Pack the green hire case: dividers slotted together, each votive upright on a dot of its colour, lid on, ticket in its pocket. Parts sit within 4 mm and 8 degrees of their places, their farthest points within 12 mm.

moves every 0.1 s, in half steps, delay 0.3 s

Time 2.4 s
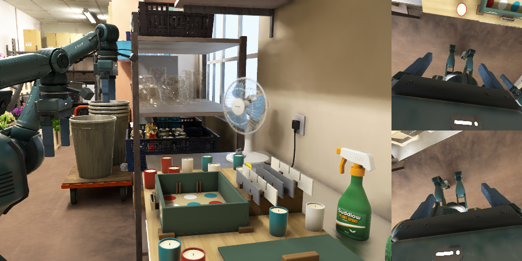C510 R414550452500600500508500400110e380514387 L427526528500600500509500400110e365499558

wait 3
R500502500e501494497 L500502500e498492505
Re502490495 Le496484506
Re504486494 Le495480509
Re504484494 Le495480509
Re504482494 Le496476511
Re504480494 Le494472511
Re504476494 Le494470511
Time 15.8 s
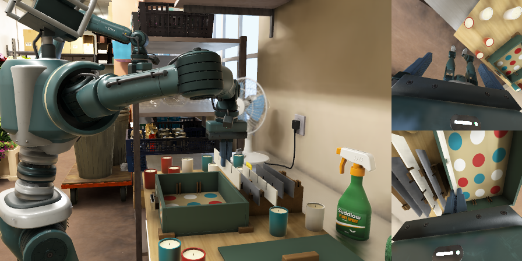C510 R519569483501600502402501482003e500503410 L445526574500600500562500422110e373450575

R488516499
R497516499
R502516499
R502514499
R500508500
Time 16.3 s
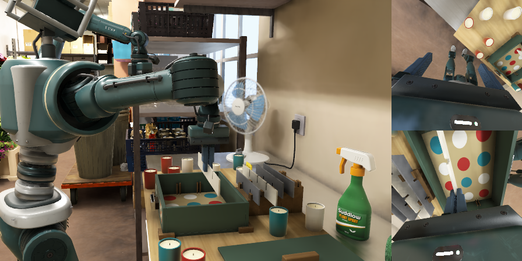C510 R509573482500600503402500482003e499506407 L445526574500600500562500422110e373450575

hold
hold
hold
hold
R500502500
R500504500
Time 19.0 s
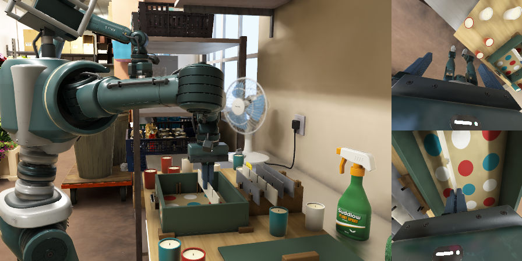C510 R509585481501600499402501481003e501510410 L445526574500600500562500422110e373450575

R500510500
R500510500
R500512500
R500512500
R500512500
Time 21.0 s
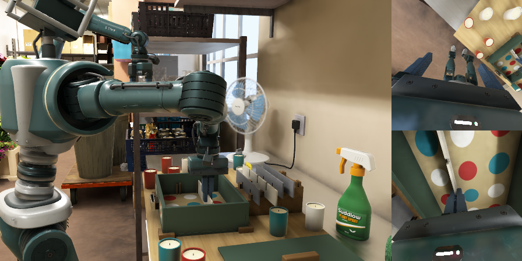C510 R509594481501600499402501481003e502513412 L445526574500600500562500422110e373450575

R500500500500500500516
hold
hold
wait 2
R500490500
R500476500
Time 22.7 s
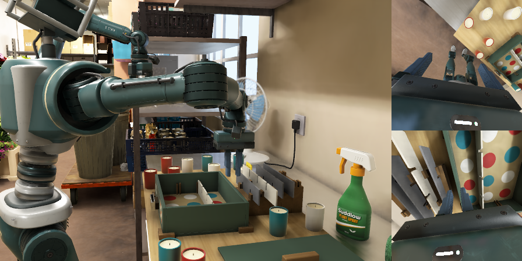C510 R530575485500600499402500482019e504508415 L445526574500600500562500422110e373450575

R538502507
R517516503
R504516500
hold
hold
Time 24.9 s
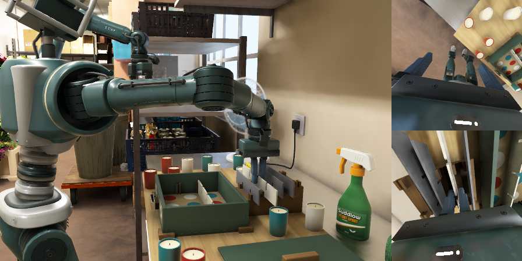C510 R547582488500600499402500482007e508510426 L445526574500600500562500422110e373450575

R500470500
R496450500e494476492
R483438497
R452448491
R420470484
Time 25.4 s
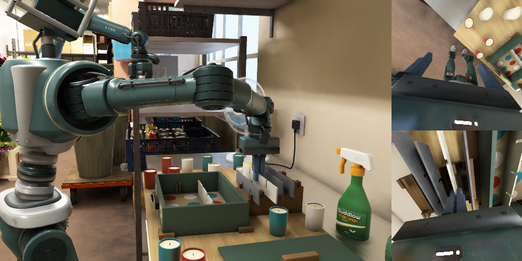C510 R547578488500600499402500482003e508508425 L445526574500600500562500422110e373450575

R400488478503500501500
R393498477
R393502477
R393502478501500502500
R394502480
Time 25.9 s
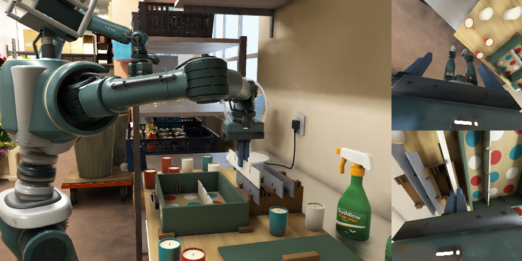C510 R529569485501600501402501482003e502507413 L445526574500600500562500422110e373450575

R396504479502500504500e481504469
R410504482
R427506485503500501500
R451510489
R472512495
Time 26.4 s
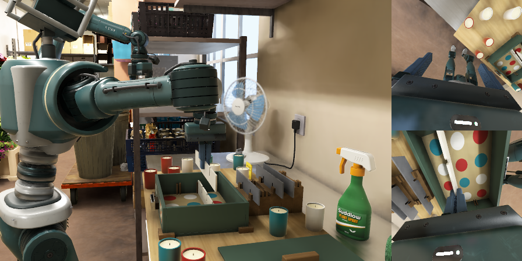C510 R504569480501600502402501481003e498509405 L445526574500600500562500422110e373450575

R488514499
R496516500
R500516500
R500514500
R502508499
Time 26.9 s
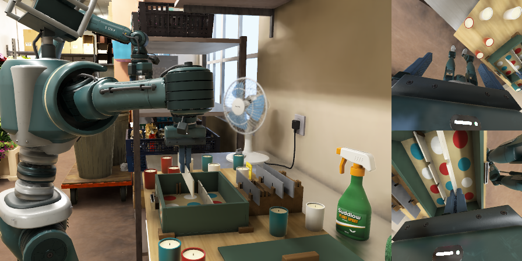C510 R492572479501600503402501482003e496510402 L445526574500600500562500422110e373450575

hold
R500500500
hold
hold
R500502500
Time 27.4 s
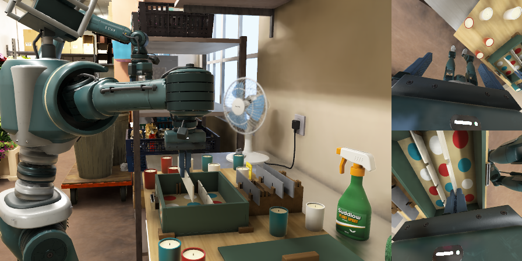C510 R492575478501600503402501482003e496511402 L445526574500600500562500422110e373450575

R501508497
R501510497
R500508500
R500508500
R499508498
R501510497
R500510500
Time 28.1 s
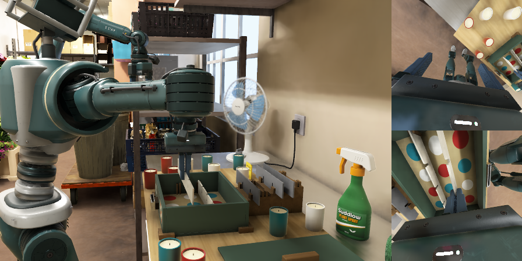C510 R492577478501600503402501481003e496511402 L445526574500600500562500422110e373450575

R500512500
R501510502497500499500
R500510500496500500500
R500510500496500500500
R500510500496500500500
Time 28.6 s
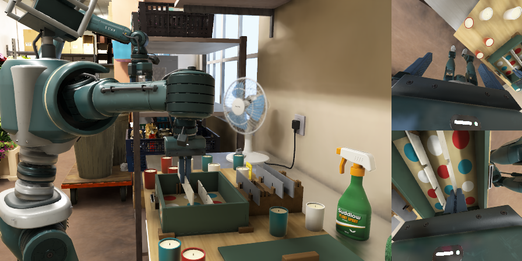C510 R492579478501600503402501481003e497512402 L445526574500600500562500422110e373450575

R500510500497500499500
R500510500
R500510500
R498512501
R498512501
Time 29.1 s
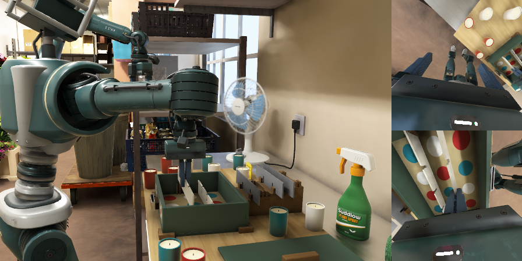C510 R493582478501600500402501481003e499512405 L445526574500600500562500422110e373450575

R500512500
R503510501
R500510500
R500510500
R500510500
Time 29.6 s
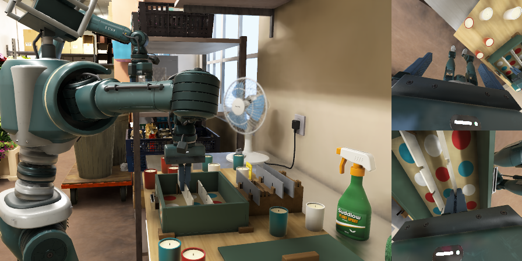C510 R492585478501600500402501481003e499513406 L445526574500600500562500422110e373450575

R500512500
R500512500
R500512500
R500510500
R500512500
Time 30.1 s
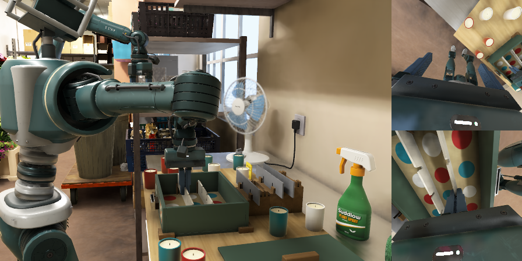C510 R492588478501600500402501481003e499513406 L445526574500600500562500422110e373450575

R500510500
R500510500
R500510500
R500510500
R500510500
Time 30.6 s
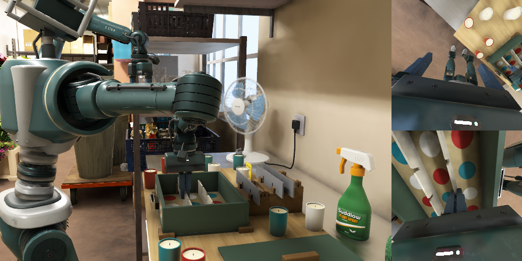C510 R493591478501600500402501481003e500514407 L445526574500600500562500422110e373450575

R500512500
R500512500e503494507
R500512500e503496507
R500508500
R500500500
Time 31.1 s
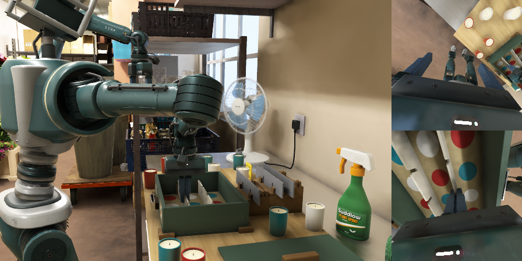C510 R492594478501600500402501481003e501514408 L445525574500600500562500422110e373450575

hold
hold
hold
hold
hold
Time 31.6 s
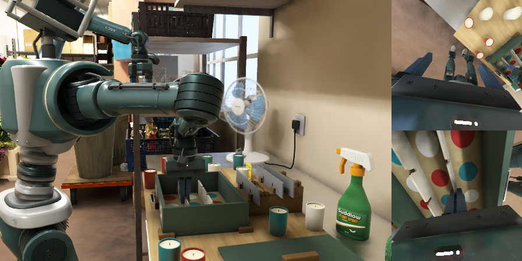C510 R493595478501600499402501481003e501514408 L445526574500600500562500422110e373450575

R500500500500500500516
hold
hold
hold
hold
R500490500
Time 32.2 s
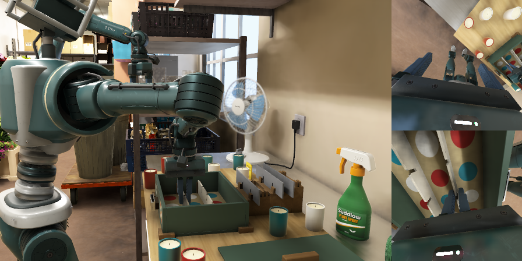C510 R492595478501600500402501481019e501514408 L445526574500600500562500422110e373450575

R500476500
R504456500
R512442501500500500491
R537442505
R569452510
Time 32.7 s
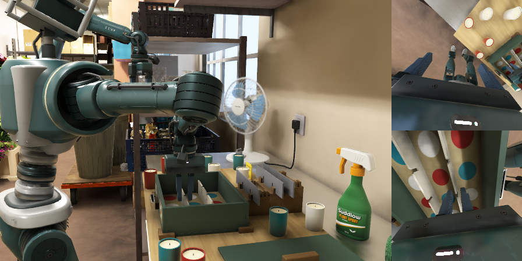C510 R493590478501600500402501481019e500513407 L445526574500600500562500422110e373450575

R592464513e504482509
R601472513500498500500
R602476515
R602478515 L500500500
R602478515
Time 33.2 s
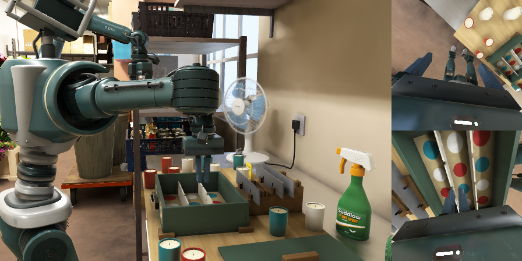C510 R508578480501600500402501481010e499510406 L445525574500600500562500422110e373450575

R603478514500498500500
R603476514e518484544
R602476515e518480553
R596478513e519488555
R589480512e516494554
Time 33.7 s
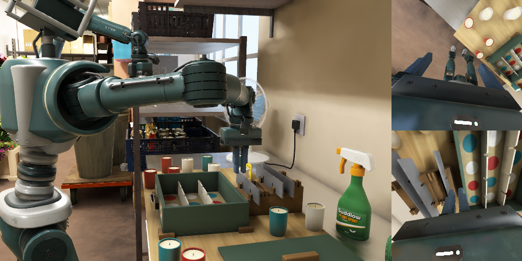C510 R535572483500600500402500480010e503507414 L445525574500600500562500422110e373450575

R575486510
R558494506
R533506505499500498500
R514516502
R504516498
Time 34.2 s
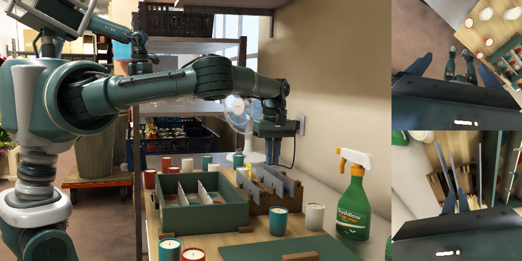C510 R557567486499600500402499480010e508505428 L445526574500600500562500422110e373450575

hold
hold
hold
hold
R500508500
R500516500
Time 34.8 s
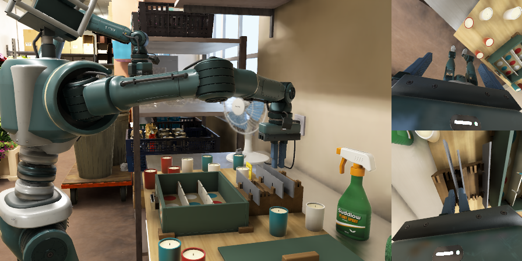C510 R560570486500600499402500480010e509506432 L445525574500600500562500422110e373450575

R500522500
R500522500
R500522500
R500522500
R500520500
R500518500
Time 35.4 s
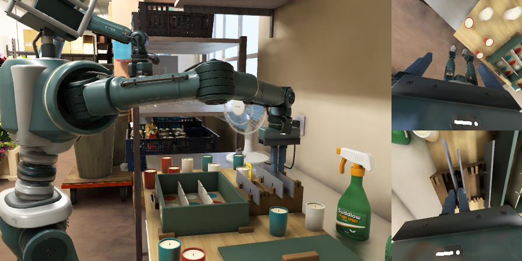C510 R560574486500600499402500480010e509507432 L445525574500600500562500422110e373450575

R500512500
hold
hold
R500500500500500500490
hold
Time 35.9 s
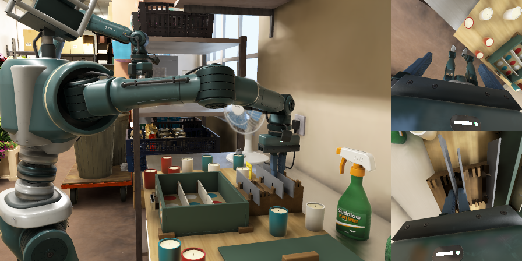C510 R560579486500600499402500480010e510509432 L445525574500600500562500422110e373450575

hold
hold
R500496500
R500484500
R501468502
